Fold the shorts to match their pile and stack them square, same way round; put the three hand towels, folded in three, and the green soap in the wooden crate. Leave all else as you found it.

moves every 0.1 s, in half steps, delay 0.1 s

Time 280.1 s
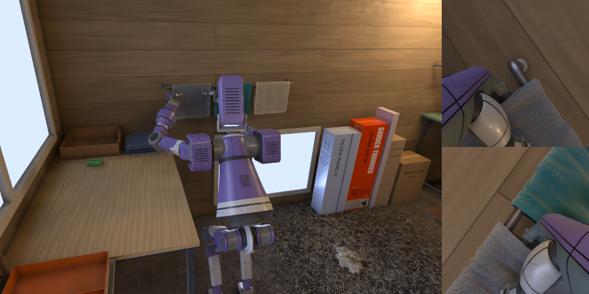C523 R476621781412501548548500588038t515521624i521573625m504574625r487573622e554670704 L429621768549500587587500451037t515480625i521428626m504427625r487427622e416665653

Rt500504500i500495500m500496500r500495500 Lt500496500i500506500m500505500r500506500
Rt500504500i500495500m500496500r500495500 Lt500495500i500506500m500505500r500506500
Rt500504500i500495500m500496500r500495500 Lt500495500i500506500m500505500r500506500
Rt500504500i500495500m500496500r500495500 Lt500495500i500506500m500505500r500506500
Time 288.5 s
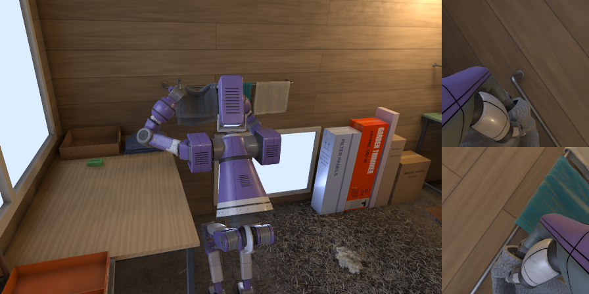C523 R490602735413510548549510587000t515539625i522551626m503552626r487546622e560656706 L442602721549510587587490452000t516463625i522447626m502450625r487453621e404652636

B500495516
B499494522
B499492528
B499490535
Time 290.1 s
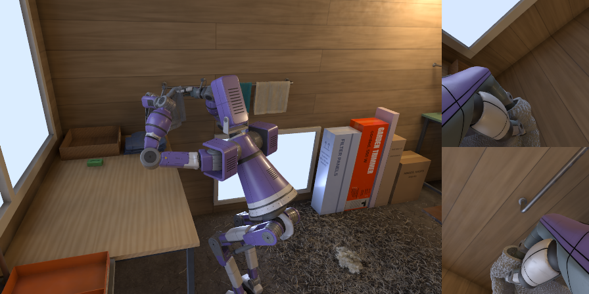C523 R437601698401510488489510599000t514539625i522551626m503552626r487546622e513656716 L406601659489510599599490512000t516461625i522446627m502451625r487453621e423652570

B499476584
B500476582
B500475584
B499476582
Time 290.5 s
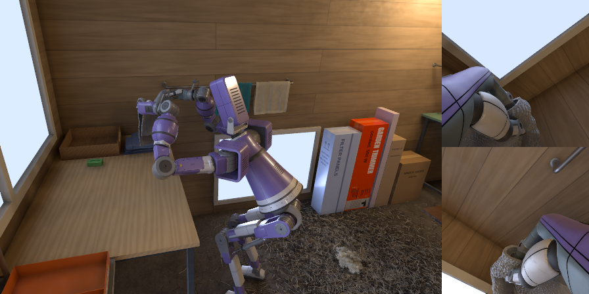C523 R423602675407510464464510593000t514539625i522551626m503552626r487546622e492656711 L403602629464510593592490537000t516460625i522445627m502451625r487453621e442652548

Li496527487 B499477580
B500478578
L498500499 B500477578
B499478573
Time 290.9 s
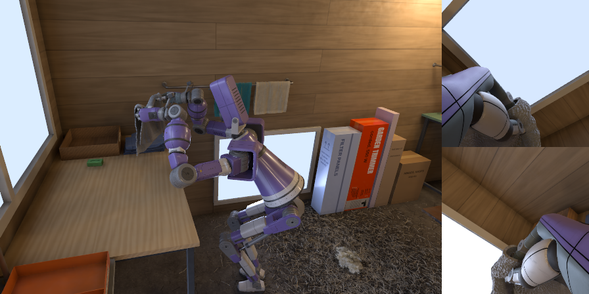C523 R416601649419510442443510581000t514539625i522552626m503552626r487546622e474656701 L408602600442510581581490558000t517460625i522445627m502451625r487453621e466652531

B499480569
B499481565
B499482563
B499484557
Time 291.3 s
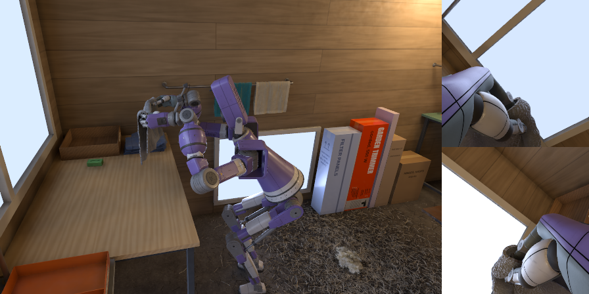C523 R415602627433510426427510568000t514539625i522551626m503552626r487546622e460656690 L418601577427510567567490574000t517459625i522445627m502451625r487453621e490652521

B500485552
B500486546
B499488541
B499490534
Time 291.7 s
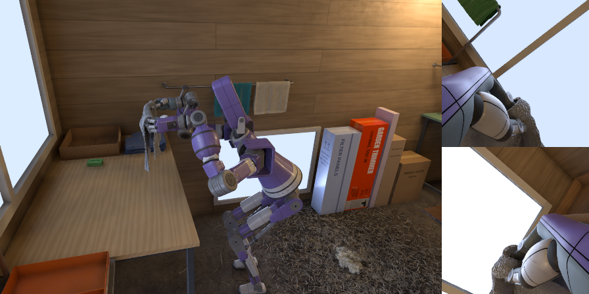C523 R417602611445510417417510555000t514539625i522551626m503552626r487546622e452656679 L427602562417510555554490583000t517459624i523445627m502451625r487453621e508652518

B499492528
B500494523
B500496515
B500497508
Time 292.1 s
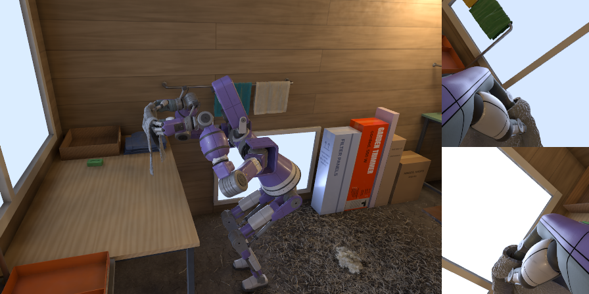C523 R420602603452510413413510548000t514539625i522551626m503552626r487546622e448656672 L434601554413510548547490588000t517459624i523444627m502451625r487453621e519652517

hold
hold
hold
hold
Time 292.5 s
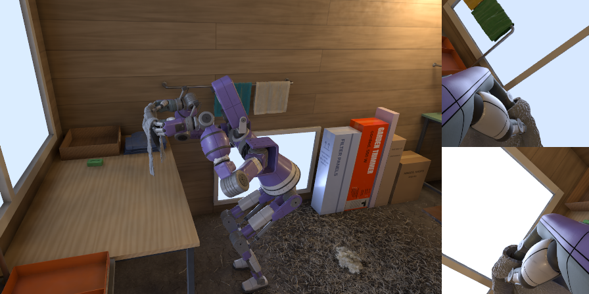C523 R420602602453510412413510548000t514539625i522551626m503552626r487546622e448656672 L434602554413510547547490588000t517459624i523444627m502451625r487453621e520652517

hold
hold
hold
hold
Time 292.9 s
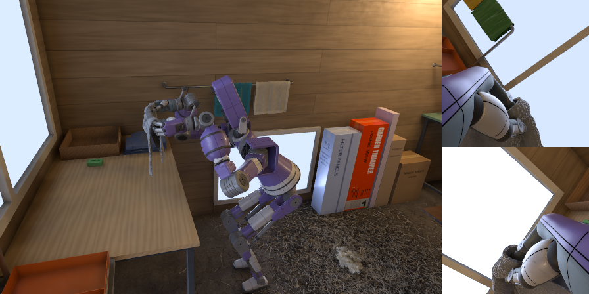C523 R420602602453510412413510548000t514539625i522551626m503552626r487546622e448656672 L434601554413510547547490588000t517459624i523444627m502451625r487453621e520652517

hold
hold
R502502507501500498500 L503502505501500498500
R505502514502500494500 L503502511502500494500
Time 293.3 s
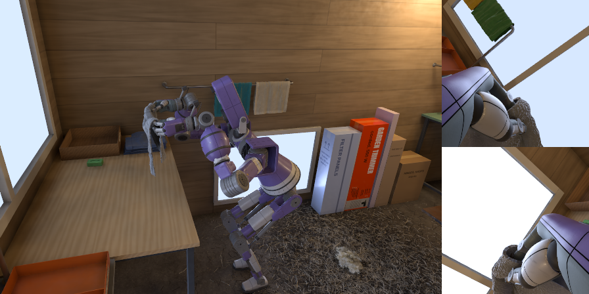C523 R420602602453510412413510548000t514539625i522551626m503552626r487546622e448656672 L434602554413510547547490588000t517459624i523444627m502451625r487453621e520652517

R505504520503500490500 L506504518503500490500
R508504525503500490500 L508506523503500488500
R511508530504500486500 L509508527504500486500
R510510534504500485500e498486522 L509510529504502485500
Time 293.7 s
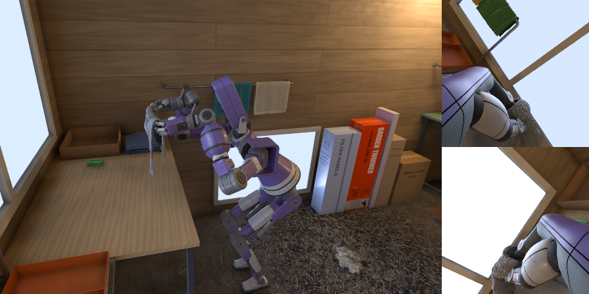C523 R421603607454515413414515548000t514539625i522551626m503552626r487546622e448655673 L436603558413515548546485588000t516459624i523444627m502451625r487453621e518650518

R509512537505500483500e498478539 L510512532505502483500
R511516538507500481500e499476541 L510516534505500481500
R511520538508500479500e502476540 L510518534506500479500
R507522535506502477500e505468553 L508522531506502477500
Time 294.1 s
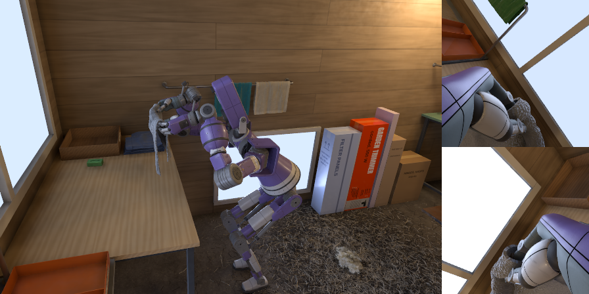C523 R424607615456525413416524549000t514539625i522551626m503552626r487546622e447651679 L438607565416525549543475587000t516459624i523444627m502451625r487453621e514646521

R506524531506502477500e507466560 L507524529506502477500
R505526528506500477500e509472550 L506526524506500477500e493480513
R504526524506500477500e508480539 L503528519506500477500e503476503
R503530519508500477500e507484535 L504528518506500477500e508474500
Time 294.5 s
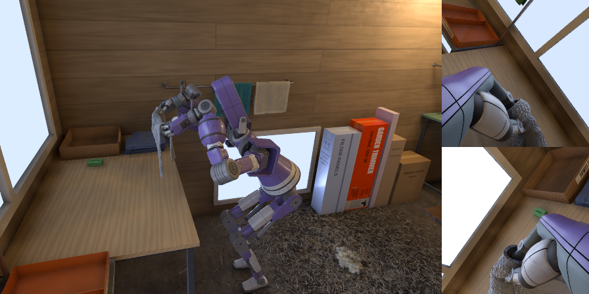C523 R425613621461536415422536551000t514539625i522551626m503552626r487546622e448645691 L440612571422536551539464585000t516459624i523445627m502450625r487453621e510642524

R502532517508498477500e507490529 L502532515506500479500e506480502
R502532515506498479500e507492527 L502532515505500481500e506482502
R501530511505500481500e507492527 L501532513505500481500e508482500
R500530508505500483500e506492522 L502530509505500483500
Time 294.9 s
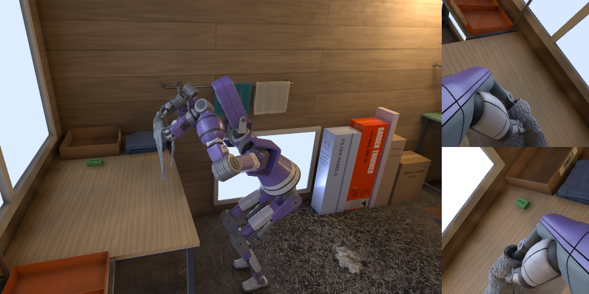C523 R426620625468546417429546553000t514539625i522551626m503552626r487546622e450643698 L440620575429546553532454583000t516459624i523445627m502450626r487453621e512637524

R500526506504500486500e505494520 L501526504504500486500
R499522504503500488500e504496516 L499524504504502486500
R499518502503500490500e501498511 L499518504503500490500
R499516502504500493500e504496509 L499514502502500494500e502500499
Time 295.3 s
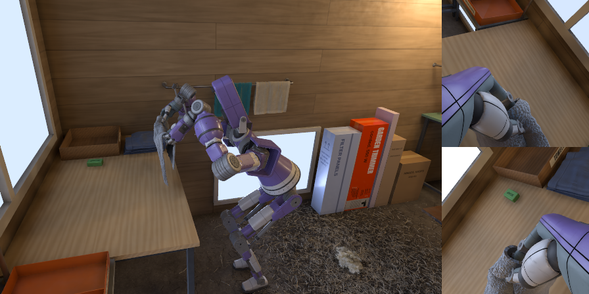C523 R426626626473551418434552554000t514539625i522551626m503552626r487546622e451642702 L441626576434552555527449581000t516459624i523445627m502450626r487453621e512637524

Re502496507 Le504496499
L501500498501500498500
hold
hold
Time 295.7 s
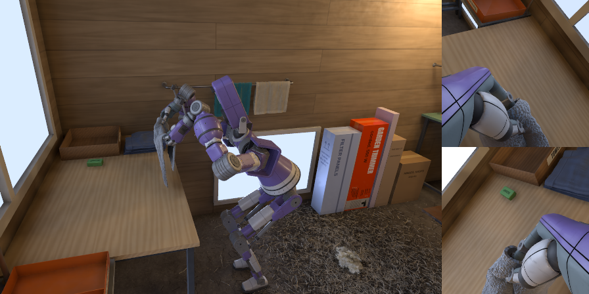C523 R426627626474553419435552555000t514539625i522551626m503552626r487546622e452641703 L441627576435553555526447581000t516459624i523445627m502450626r487453621e512636524

hold
hold
hold
hold
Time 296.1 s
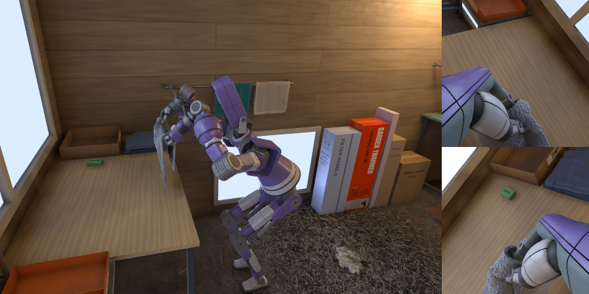C523 R426627626474553419435552555000t514539625i522551626m503552626r487546622e452641703 L441627576435553555526447581000t516459624i523445627m502450626r487453621e512636524

hold
hold
hold
hold
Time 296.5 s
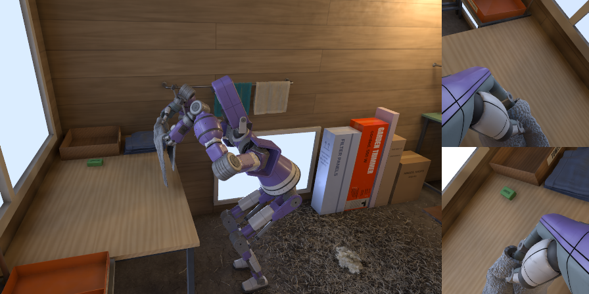C523 R426627626474553419435552555000t514539625i522551626m503552626r487546622e452641703 L441627576435553555526448581000t516459624i523445627m502450626r487453621e512636524

hold
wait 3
R500506500 L500506500
R500512500501500498500e504498509 L500512500
R498514499e506496516 L498514499501500498500
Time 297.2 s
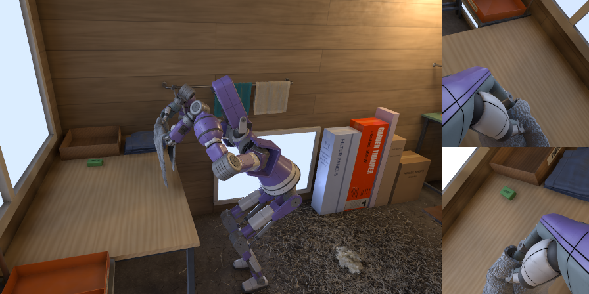C523 R426628626474553419435552555000t514539625i522551626m503552626r487546622e452641703 L441628576435553555526448581000t516459624i523445627m502450626r487453621e512637524

R498514501501500498500e506496516 L498516499
R498516499501500496500e504502516 L498518499501500496500
R498518499e505500514 L498518499
R496520499501500496500e505500514 L496518499501500496500
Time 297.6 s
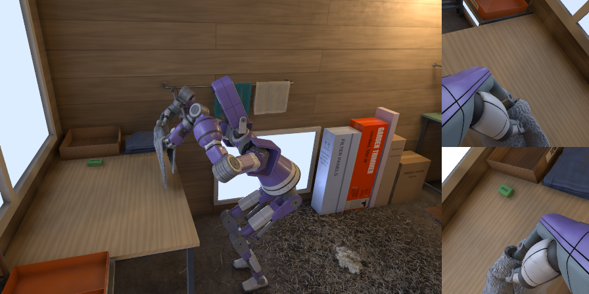C523 R426631626475554419436553556000t514539625i522551626m503552626r487546622e453641706 L440631576436554555525447581000t516459624i523445627m502450626r487453621e512638524

R496520499e505500514 L496520499
R496520499501500496500e505500514 L496520499501500498500
R494520498501500496500e503504511 L494522498501500496500
R490520497501500496500e502502507 L490520497501500496500
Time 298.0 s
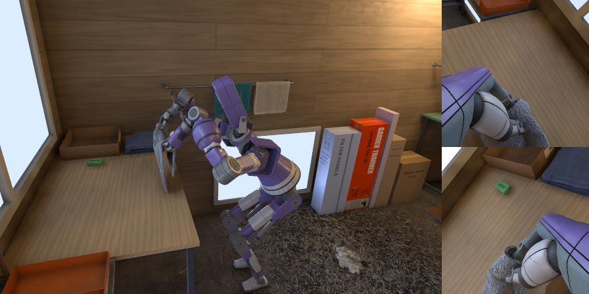C523 R425636626476555420437554556000t514539625i522551626m503552626r487546622e454640709 L439636576437555555524446581000t516459624i523445627m502450626r487453621e512640523

R488520497501500496500e503498505 L488518497501500496500
R485518496501500496500 L485518496501500496500
R480520497501500496500 L481520495502500494500
R475520493502500494500 L475520491502500494500
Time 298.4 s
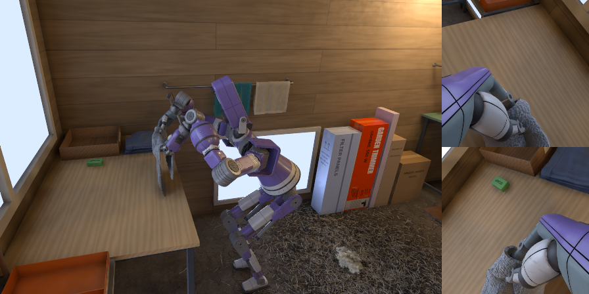C523 R423640625478556420439556556000t514539625i522551626m503552626r487546622e454641710 L437640575439556556522444580000t516459624i523445627m502450626r487453621e511642523

R473518493502500494500 L473518493501500496500
R473518493501500496500 L473518493501500496500
R473518493501500496500 L473518493501500496500
R473516491501500496500 L473516491501500496500
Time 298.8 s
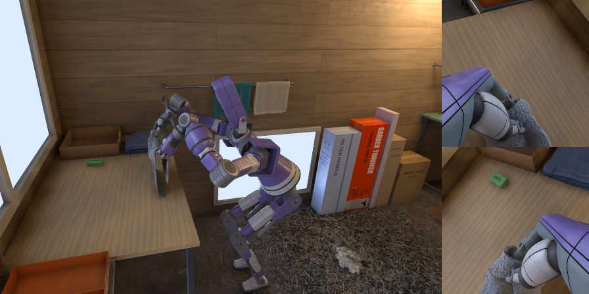C523 R417644624480558421441557557000t514539625i522551626m503552626r487546622e453643708 L431644574441558557520443579000t515459624i523445627m502450626r487453621e509644524

R473516491501500496500 L473516491501500496500
R473516493501500496500 L473516493502500494500
R471516492502500494500 L471516492502500494500
R469514492 L469516492501498496500
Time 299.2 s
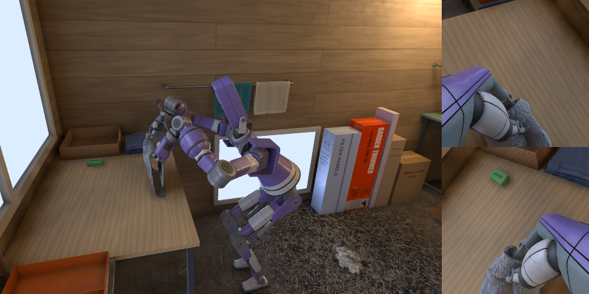C523 R411648622482559421443559557000t514539625i522551626m503552626r487546622e452645706 L425648572444559557518441579000t515459624i523445627m502450626r487453621e506646526

R469514492501500496500 L469514492501498496500e489496510
R471514492502500494500 L472512490501500496500
R471514492 L472512490501500496500
R470514490501500496500 L469514492501500496500
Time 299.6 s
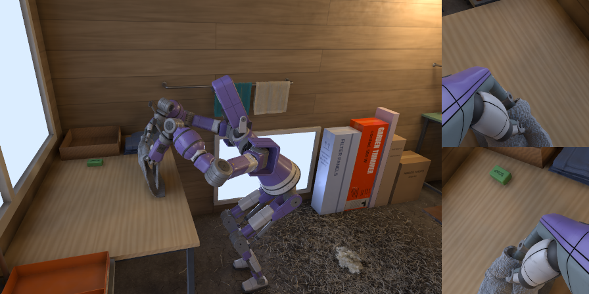C523 R404651620485561422445560558000t514539625i522551626m503552626r487546622e451645702 L419651570445561558516440578000t515459624i523445627m502450626r487453621e503646528

R469510492501500496500 L469512492501500496500
R469510492501500496500 L469512492501500496500
R471510492501500496500 L471510492501500496500
R471510492 L471510492501500496500
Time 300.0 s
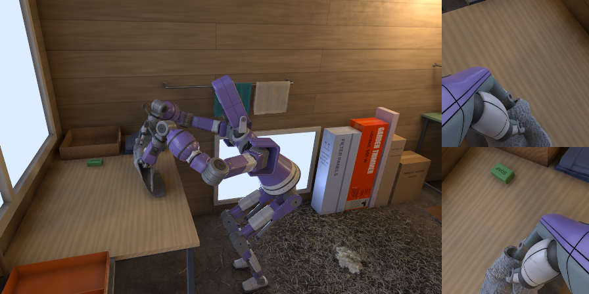C523 R398654618487562423447562558000t514539625i522551626m503552626r487546622e450646697 L412654568448562558514438578000t515459624i523445627m502450626r487453621e500646532

R471510492501502498500 L472508490
R473508493501502498500 L473508491501498498500
R475506491501500498500 L473508493
R475506493501500498500 L475506493501500498500
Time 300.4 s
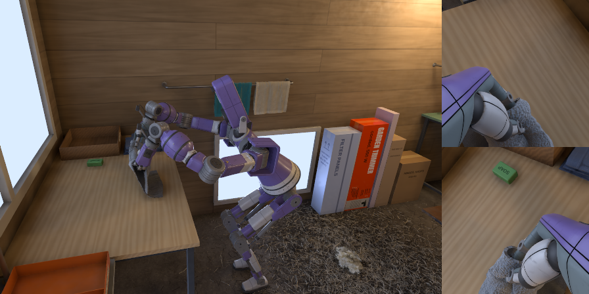C523 R391656616488563423449562559000t514539625i522551626m503552626r487546622e449646693 L406656566449563559512437577000t515459624i523445627m502450626r487453621e496646535

R475508493501500498500 L477506494
R477506494501500498500 L477506494501500498500
R477504494501500498500 L477506494
R477504494 L479506494501500498500
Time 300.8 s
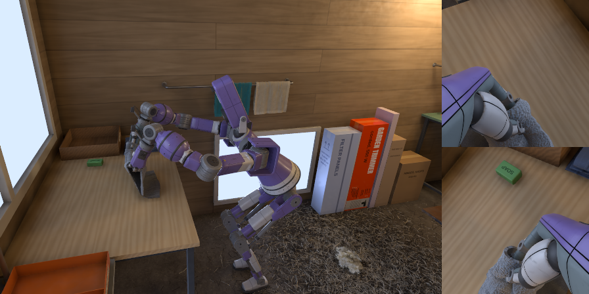C523 R386658615489563423450563559000t514539625i522551626m503552626r487546622e448645688 L400658565450563559511437577000t515459624i523445627m502450626r487453621e493645539

R481504493501502498500 L481504495
R483504495 L481502493
R483504495501500498500 L483502493501498498500
R483504495 L483504495
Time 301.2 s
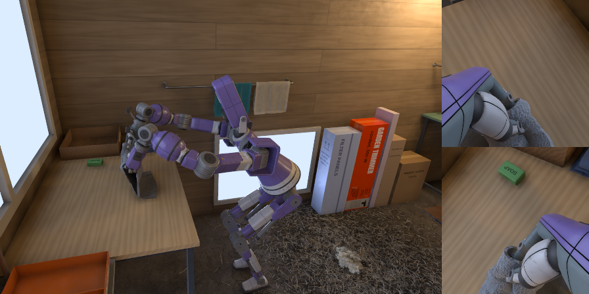C523 R381659614490564424451564560000t514539625i522551626m503552626r487546622e448644683 L396659563451564560511437577000t515459624i523445627m502450626r487453621e490644543

R485502496 L485504496
R486502496 L486502496500500500500
R491502495500500500500 L488500497
R494502498
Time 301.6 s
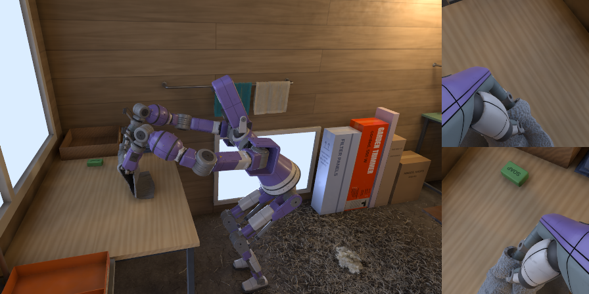C523 R378660612491564424451564560000t514539625i522551626m503552626r487546622e448643678 L392659562452564560509436576000t515459624i523445627m502450626r487453621e487643548

hold
hold
hold
hold
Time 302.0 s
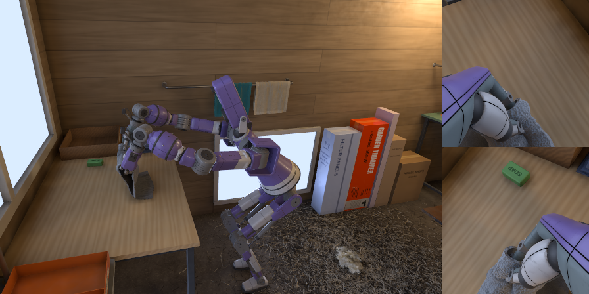C523 R377660612491564424451564560000t514539625i522551626m503552626r487546622e448643677 L392659562451564560510436576000t515459624i523445627m502450626r487453621e487643548

hold
hold
R498494499 L498496499
R498488499499500502500 L498490499499500502500
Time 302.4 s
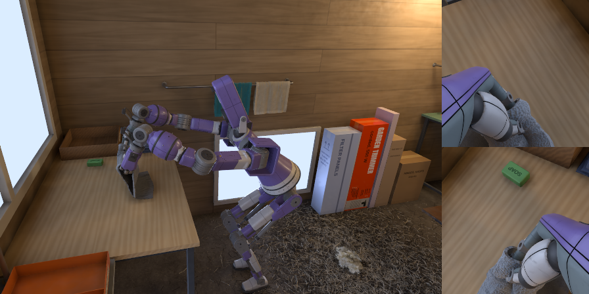C523 R377660612490564424451564560000t514539625i522551626m503552626r487546622e448643677 L392659562451564560509436576000t515459624i523445627m502450626r487453621e487643548

R498480499498500506500 L496480499498500506500
R496476499497500510500 L496474499497500510500
R494470498497500512500 L496470499497500512500
R494468498495500511500 L494468498497500512500
